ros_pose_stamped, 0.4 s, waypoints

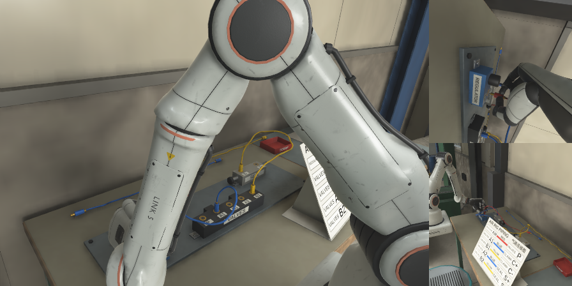R 546 110 90, 31 -83 -46, 94 34 2, 0, tips 26 52 153, 26 80 155, 8 57 91, -15 61 80, -31 59 73. Base. Camera 3 441 627, 66 -63 -42, -67 -74 5
pose: {position: {x: 0.5455, y: 0.1102, z: 0.0900}, orientation: {x: 0.495, y: 0.695, z: -0.293, w: 0.430}}
gripper: {position: 0.0000}
thumb: {thumb_x: 0.0261, thumb_y: 0.0520, thumb_z: 0.1532}
index: {index_x: 0.0260, index_y: 0.0803, index_z: 0.1549}
middle: {middle_x: 0.0078, middle_y: 0.0575, middle_z: 0.0906}
ring: {ring_x: -0.0147, ring_y: 0.0609, ring_z: 0.0801}
little: {little_x: -0.0310, little_y: 0.0591, little_z: 0.0728}
base: {forward: 0.0000, left: 0.0000, turn_left: 0.000}

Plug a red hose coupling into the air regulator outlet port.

pose: {position: {x: 0.5450, y: 0.1100, z: 0.0773}, orientation: {x: 0.495, y: 0.696, z: -0.292, w: 0.430}}
thumb: {thumb_x: 0.0274, thumb_y: 0.0709, thumb_z: 0.1429}
index: {index_x: 0.0302, index_y: 0.0620, index_z: 0.1446}
middle: {middle_x: 0.0078, middle_y: 0.0574, middle_z: 0.0906}
ring: {ring_x: -0.0142, ring_y: 0.0608, ring_z: 0.0803}
little: {little_x: -0.0300, little_y: 0.0585, little_z: 0.0737}
base: {forward: -0.0001, left: -0.0001, turn_left: 0.000}
